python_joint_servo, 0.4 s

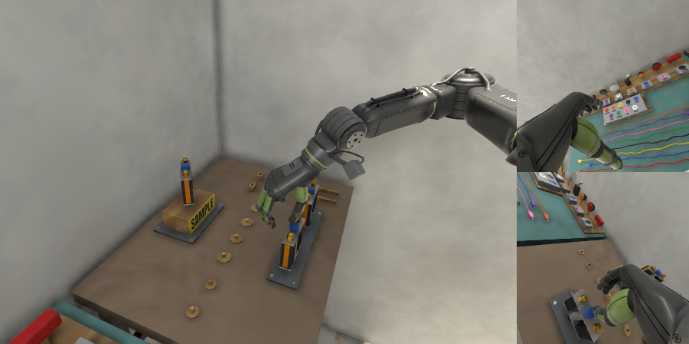R joints 18 90 -27 123 72 -47 22, 406 -349 139, 0 -1 -100, 95 30 0, 29, tips 14 26 124, 24 70 125, 7 69 126, -10 40 66, -21 39 60. L joints 86 54 -43 97 68 -103 31, 508 322 383, 0 0 -100, -100 0 0, 96, tips 15 12 123, 21 -106 124, 4 -106 125, -13 -107 122, -28 -104 102. Torso joints 438. Base. Camera 401 137 547, 11 -85 -52, -99 -14 3
right.servo_j([0.309, 1.574, -0.469, 2.143, 1.257, -0.826, 0.376])
right.gripper.move(0.029)
right.move_thumb(0.014, 0.026, 0.124)
right.move_index(0.024, 0.070, 0.125)
right.move_middle(0.007, 0.069, 0.126)
right.move_ring(-0.010, 0.040, 0.066)
right.move_little(-0.021, 0.039, 0.060)
left.servo_j([1.494, 0.940, -0.752, 1.698, 1.188, -1.805, 0.544])
left.gripper.move(0.096)
left.move_thumb(0.015, 0.012, 0.123)
left.move_index(0.021, -0.106, 0.124)
left.move_middle(0.004, -0.106, 0.125)
left.move_ring(-0.013, -0.107, 0.122)
left.move_little(-0.028, -0.104, 0.102)
torso.move(0.438)
base.move(0.000, 0.000, 0.000)

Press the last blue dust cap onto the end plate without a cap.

right.servo_j([0.309, 1.591, -0.472, 2.150, 1.275, -0.809, 0.379])
right.gripper.move(0.035)
right.move_thumb(0.018, 0.021, 0.126)
right.move_index(0.024, 0.071, 0.126)
right.move_middle(0.007, 0.070, 0.126)
right.move_little(-0.021, 0.039, 0.059)
left.servo_j([1.495, 0.941, -0.751, 1.698, 1.190, -1.806, 0.543])
